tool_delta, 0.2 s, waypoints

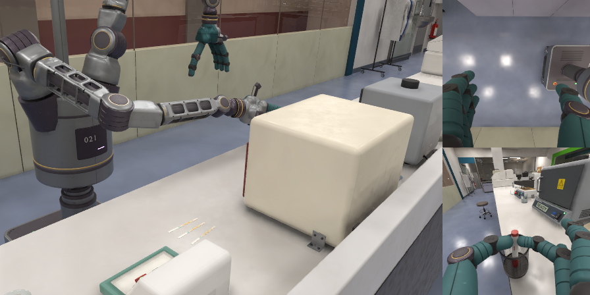R 299 559 1801, 81 21 54, 54 5 -84, 8, tips 0 -22 208, 37 124 232, 0 14 211, -37 125 232. L -49 443 2147, 0 100 0, -65 0 -76, 202, tips 0 120 232, 37 -117 234, 0 -117 234, -37 -117 234. Camera 675, 2 38 92, 100 -5 0

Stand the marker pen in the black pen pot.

R500500500500500500492t500511494i500501500m500482489r500501500 L500500500500500500500
